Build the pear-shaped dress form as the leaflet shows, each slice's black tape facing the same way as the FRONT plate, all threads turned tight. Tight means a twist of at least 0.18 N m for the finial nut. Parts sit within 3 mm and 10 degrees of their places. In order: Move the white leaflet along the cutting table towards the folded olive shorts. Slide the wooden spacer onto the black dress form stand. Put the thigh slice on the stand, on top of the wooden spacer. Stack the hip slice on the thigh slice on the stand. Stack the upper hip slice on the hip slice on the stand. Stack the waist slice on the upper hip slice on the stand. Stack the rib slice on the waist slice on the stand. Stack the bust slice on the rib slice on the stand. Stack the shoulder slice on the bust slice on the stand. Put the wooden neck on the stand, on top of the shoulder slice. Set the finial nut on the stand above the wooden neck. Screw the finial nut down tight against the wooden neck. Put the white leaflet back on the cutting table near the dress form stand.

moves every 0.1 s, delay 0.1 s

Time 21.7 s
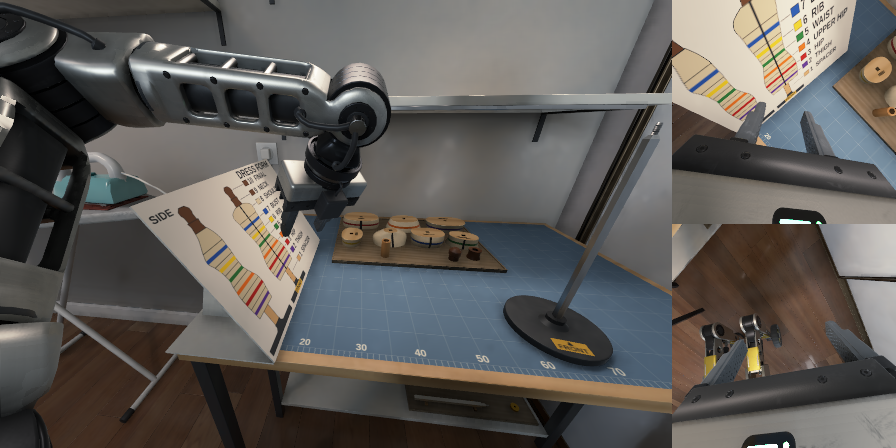C524 R603565241500600500588500452110e618533174 L485543337464583544585510551050e433493310 E528524

B517500478
L502501501 B530499461
R501501500 B541498448
B548497438
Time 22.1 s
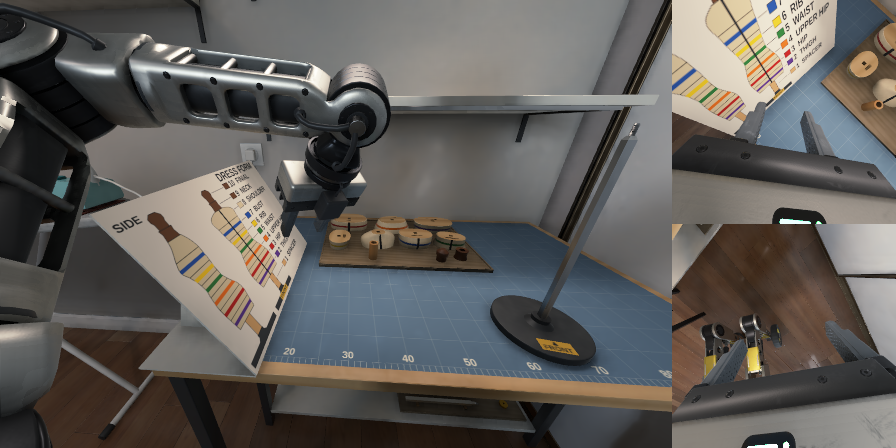C524 R603565241500600500588500452110e618533173 L485543337464583544585510551050e437493314 E528524

B553497431
L501500500 B555496428
B554496430
B549497436
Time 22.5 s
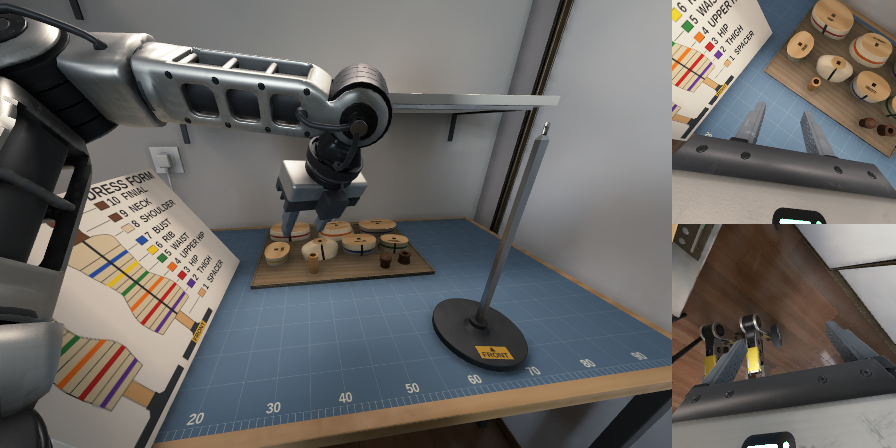C524 R603565241500600500588500452110e618533173 L486543337464583543585510551050e438493314 E528524

B541498446
B531499458
B520499473
L498500499 B509500489
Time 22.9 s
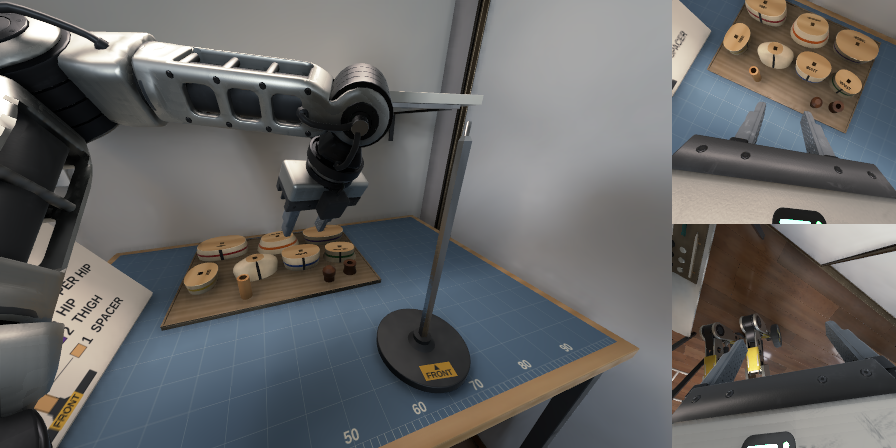C524 R603565241500600500588500452110e617533173 L486543337464583543585510552050e433493310 E528524

R499500500
hold
hold
hold
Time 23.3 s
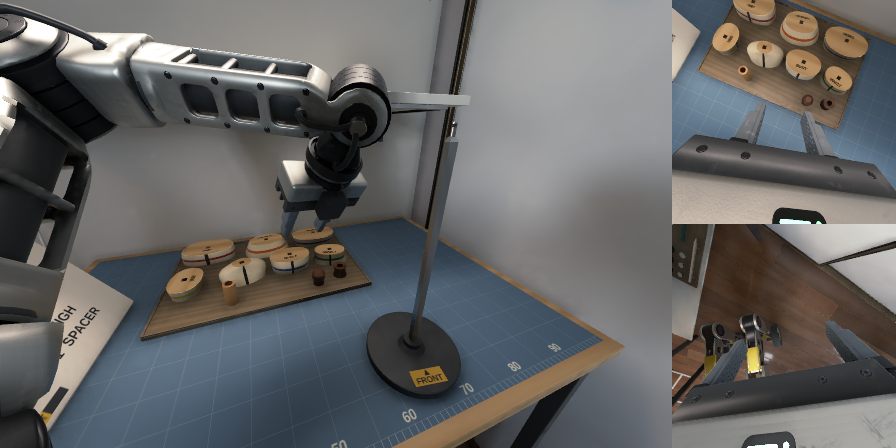C524 R603565241500600500588500452110e618533174 L485543337464583543585510551050e433493310 E528524

hold
L491503502502499499500
L481507504504498498500
L473511507506498496500
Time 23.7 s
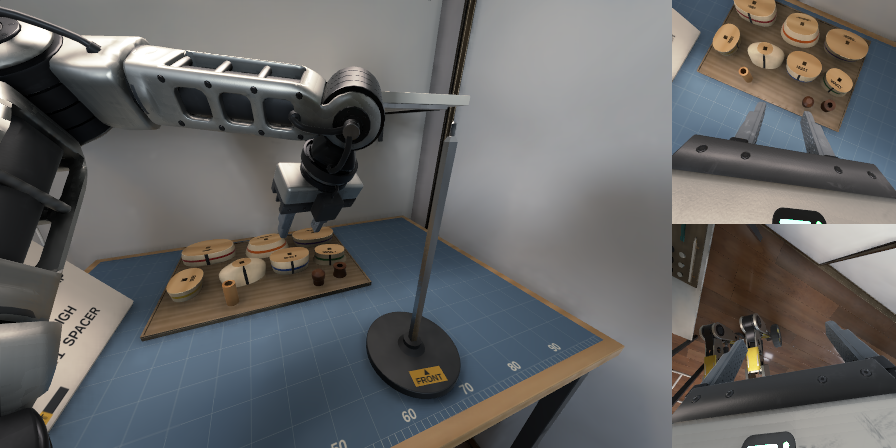C524 R603566241500600500588500452110e617533174 L483544337464582545585508552050e432493310 E528524

L469516510507498495500
L466523513506498495500
L465529515504499495500
L464533515503498497500
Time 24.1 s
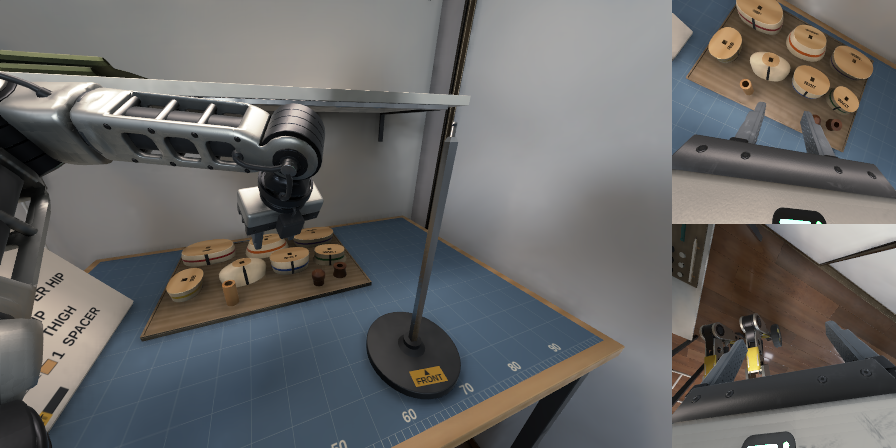C524 R603566241500600500588500452110e618533174 L469552342469580551583497555050e417502309 E528524

L463533513503496499500e468532492
L461522506504490503500
L462509499505484507500
L467504494505484510500
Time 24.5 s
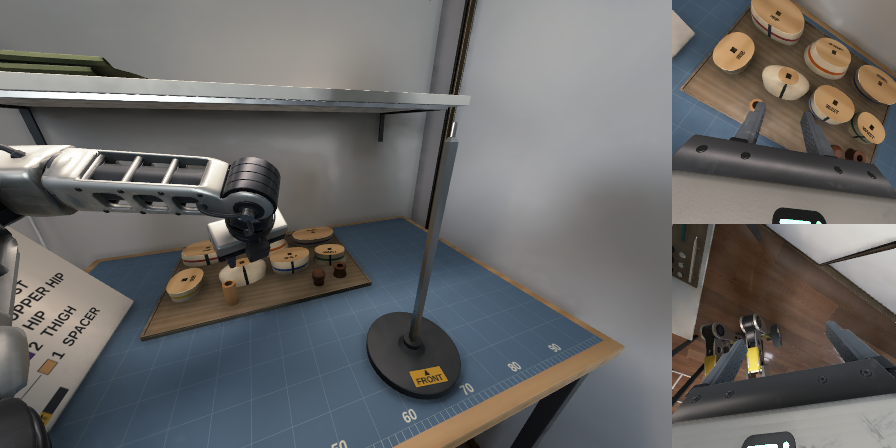C524 R603566241500600500588500452110e618533174 L451563346460576551575495566050e402517306 E528524

L475504492504487510500
L485509494502491507500
L493513497
L498510499
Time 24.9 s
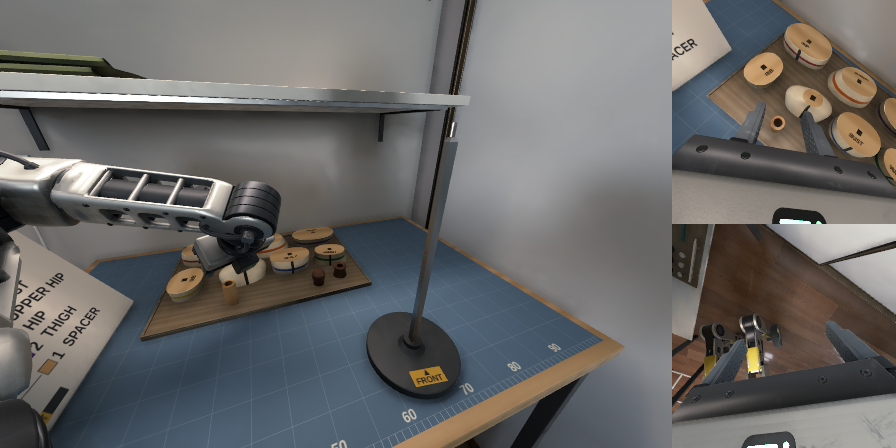C524 R603566241500600500588500452110e618533174 L444566344446570547566500575050e403517307 E528524

L500504500
hold
L500500500
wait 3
L500510500
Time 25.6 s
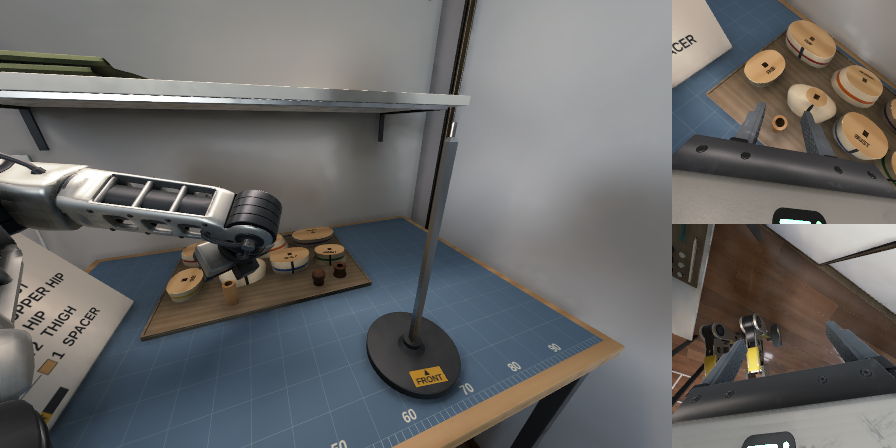C524 R603566241500600500588500452110e618533174 L444568344446570547566500575050e403518307 E528524

L500521500
L500528501
L500528500e504511507
L500523500e502514506
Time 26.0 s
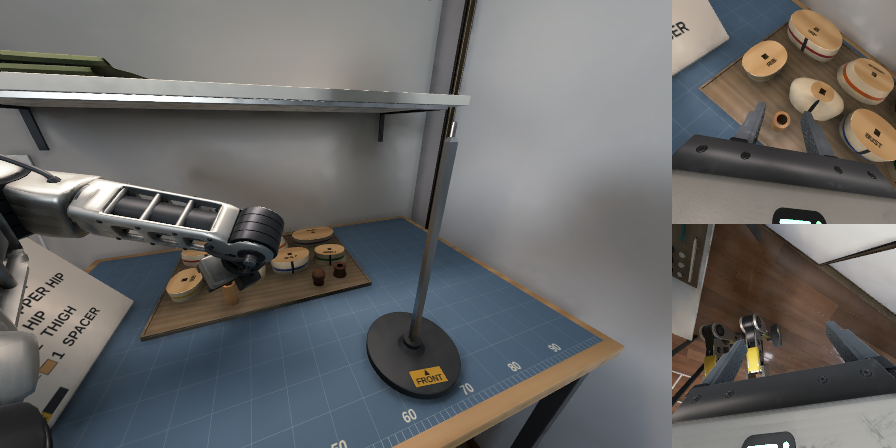C524 R603566241500600500588500452110e618533174 L444575344446570547566500575050e404520309 E528524

L500517500e500513504
L500509500e500508502
L500503500
hold
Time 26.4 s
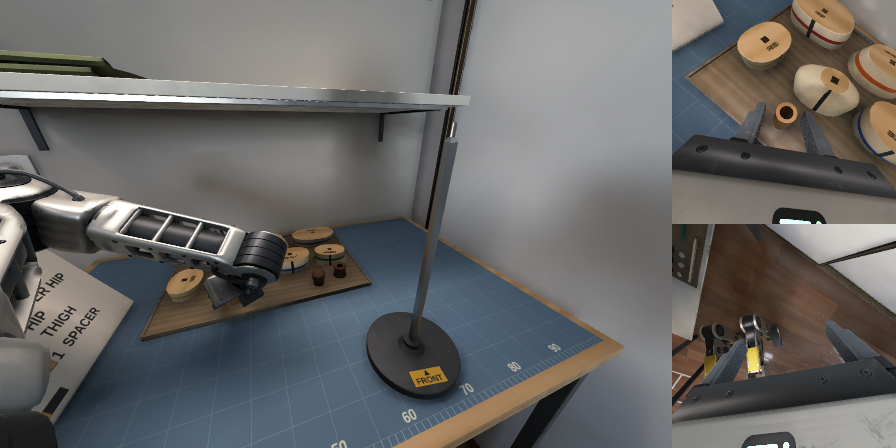C524 R603566241500600500588500452110e618533174 L444583344446570547566500575050e404525311 E528524

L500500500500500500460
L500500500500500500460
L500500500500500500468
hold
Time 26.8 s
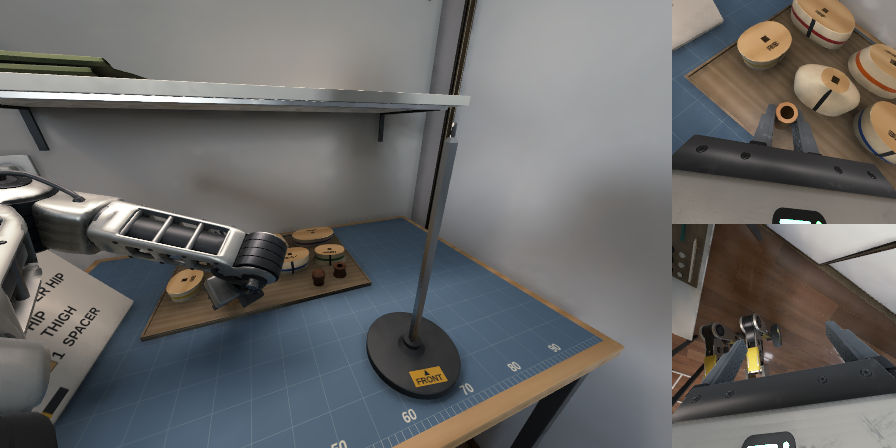C524 R603566241500600500588500452110e618533174 L443583344446570547566500575023e404525311 E528524

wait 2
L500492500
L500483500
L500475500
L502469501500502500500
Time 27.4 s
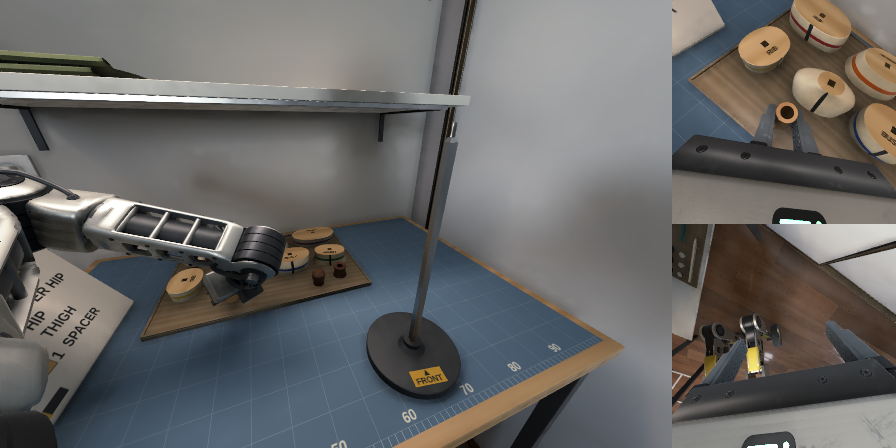C524 R603566241500600500588500452110e618533174 L444580344446570547566500575023e404525310 E528524

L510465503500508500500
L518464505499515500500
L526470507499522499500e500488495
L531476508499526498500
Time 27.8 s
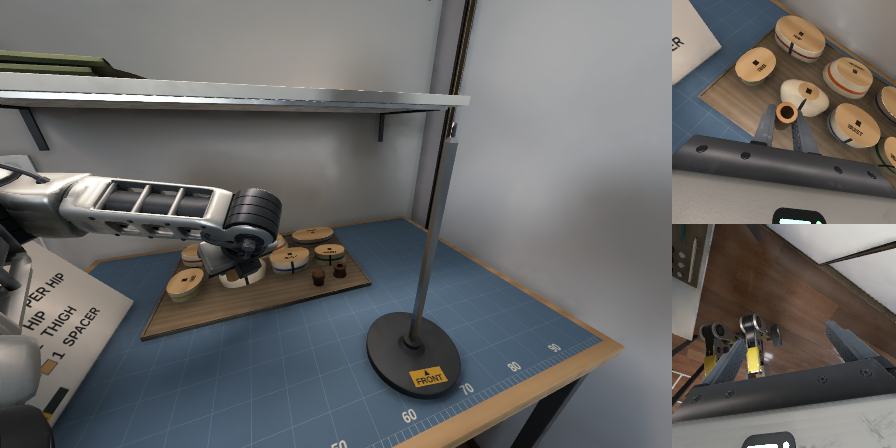C524 R603566241500600500588500452110e618533174 L448565345452570553574500567023e402521308 E528524

L533480507499528499500
L533481505500528499500
L532480503500528498500
L531478500500528497500
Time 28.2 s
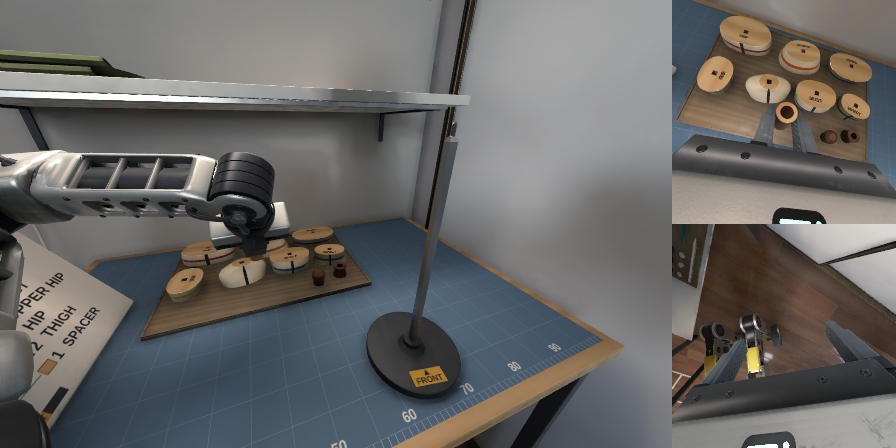C524 R603566241500600500588500452110e618533174 L461556348478572566594499533022e402518306 E528524

L529476496500528498500
L528473493500528499500e493499492
L526471490500528499500e493499492
L524469488500528499500e494500493
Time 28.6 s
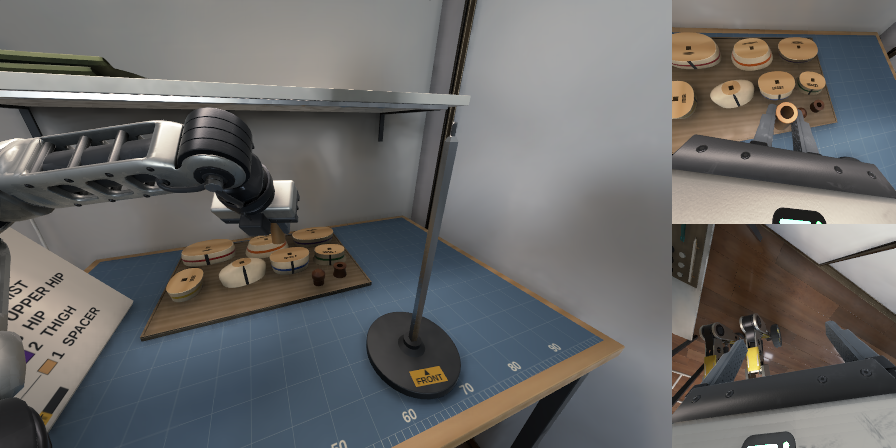C524 R603566241500600500588500452110e618533174 L474545346508572569600497492022e399519304 E528524

L523467485501528499500e495499494
L522465483501528499500
L520465482501528500500
L519466482502528500500
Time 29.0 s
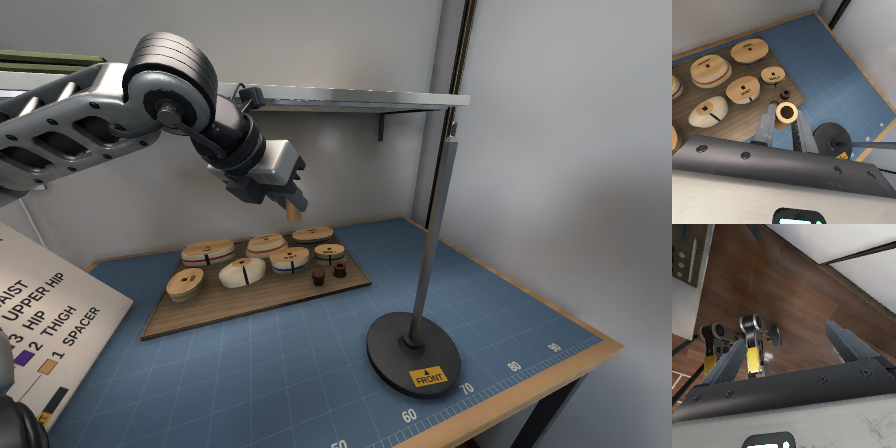C524 R603566241500600500588500452110e618533174 L484531340536571560588496452022e397518301 E528524

L520466482502528500500
L521466483502528500500
L522467486501528501500
L523469488501528501500
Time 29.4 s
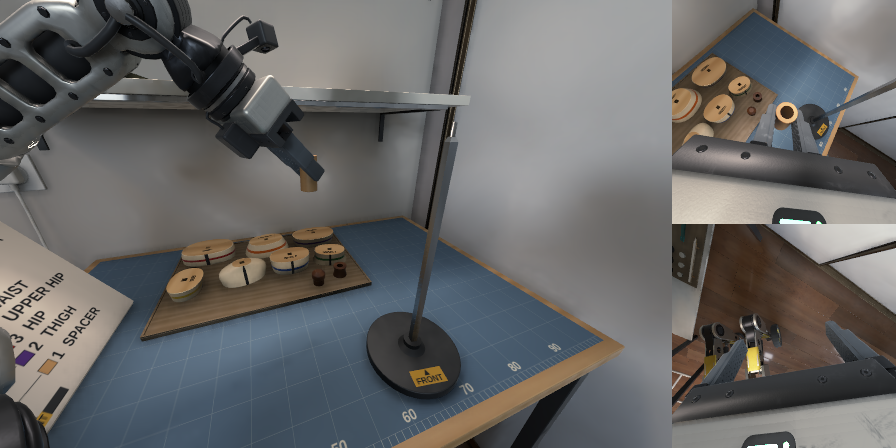C524 R603566241500600500588500452110e618533174 L492516332558570542561498421022e399515302 E528524

L524470490501528500500
L524471492501528500500
L524473494501527500500
L523475495501525500500
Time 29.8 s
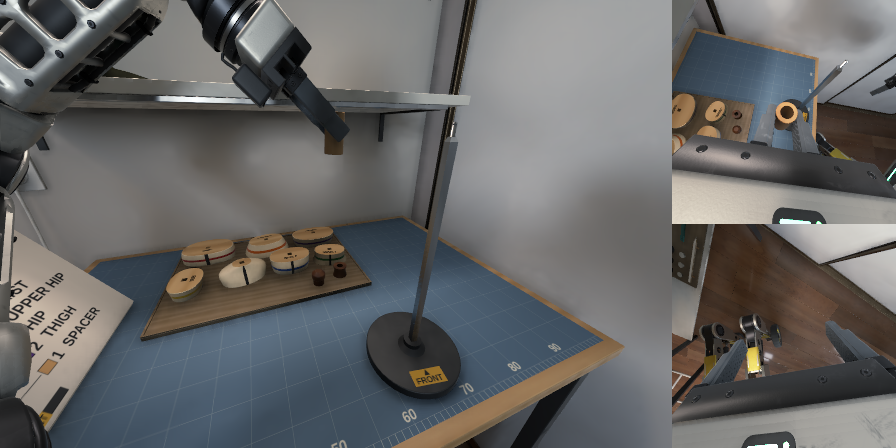C524 R603566241500600500588500452110e618533174 L502503327569570516524499403022e408507306 E528524

L519477496501522499500
L516480496500518499500
L512485497500514499500
L509489498500511500500
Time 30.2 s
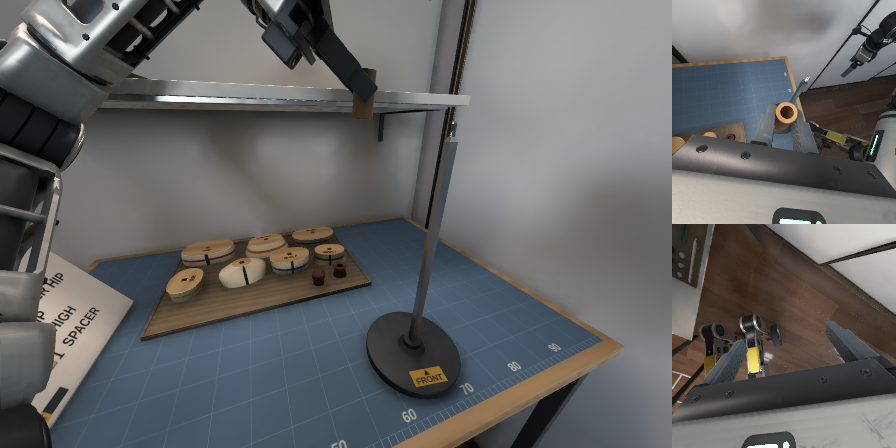C524 R603566241500600500588500452110e618533174 L511492325571570491488500401022e422501312 E528524

L504494499
L502498500
hold
hold
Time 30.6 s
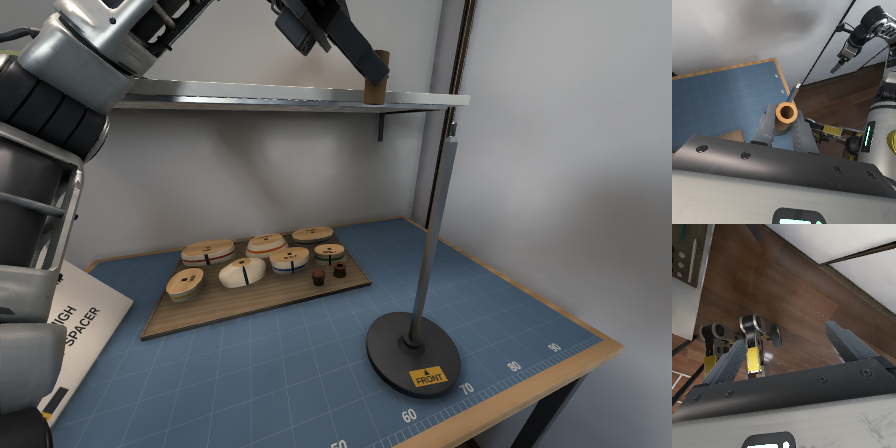C524 R603566241500600500588500452110e618533174 L513490325570570486481500402022e425500312 E528524

hold
L507499496
L516499492500500499500
L525499488
L530500486
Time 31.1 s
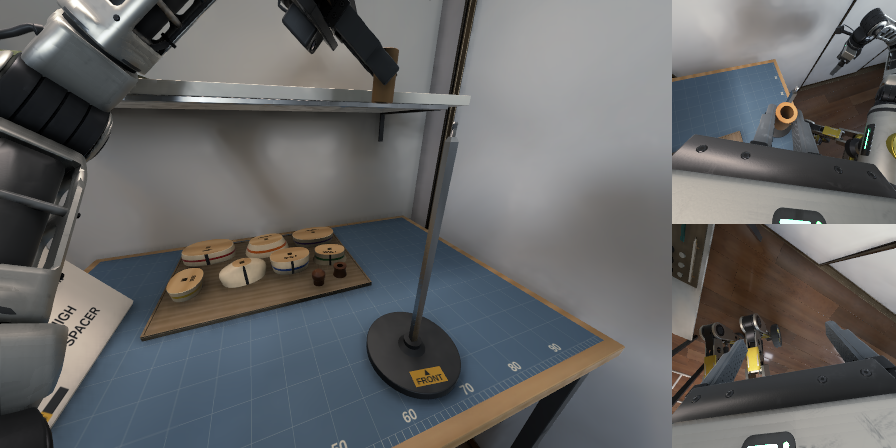C524 R603566241500600500588500452110e618533174 L516490323571569486481500402022e427499313 E528524

L531501485500500499500
L528503486e514492499
L521504489
L515505492
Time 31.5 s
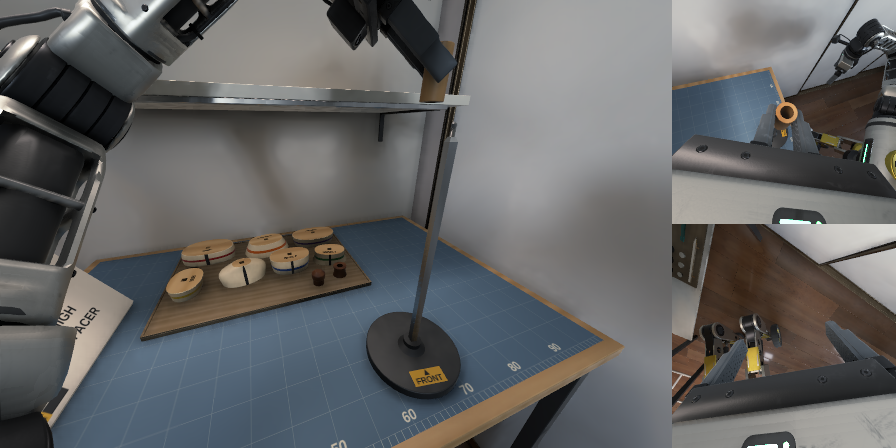C524 R603566241500600500588500452110e618533174 L529490317571569486481500402022e434496313 E528524

L508507496
L505508498
L502508499
L501509500
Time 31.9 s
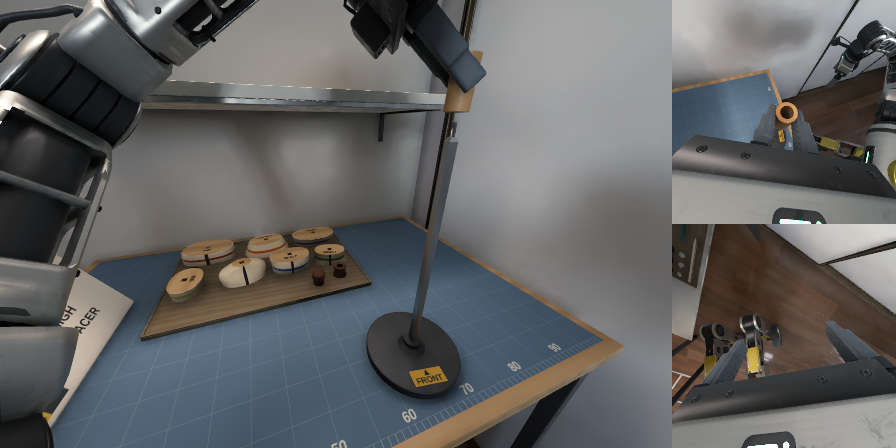C524 R603566241500600500588500452110e618533174 L533493315572568486481500402022e435496313 E528524

L500511500
L499513500
L499514500
L500515500
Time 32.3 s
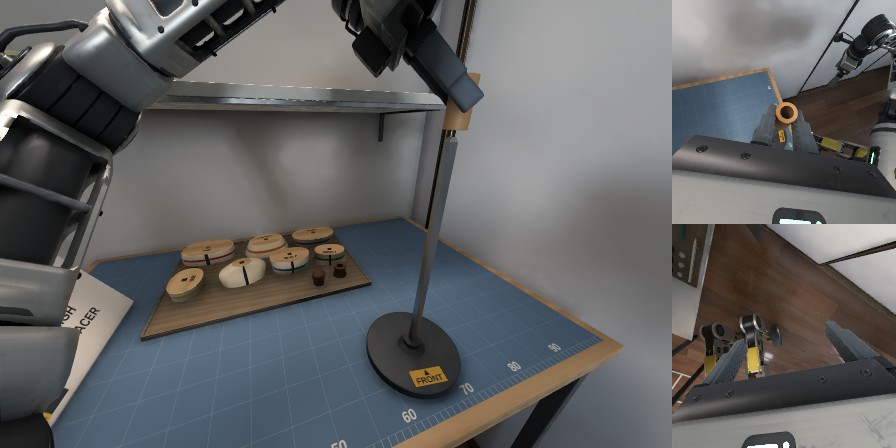C524 R603566241500600500588500452110e618533174 L534498315572568486481500402022e434498314 E528524

L500517500
L500520501
L500526500
L500533500e489512503
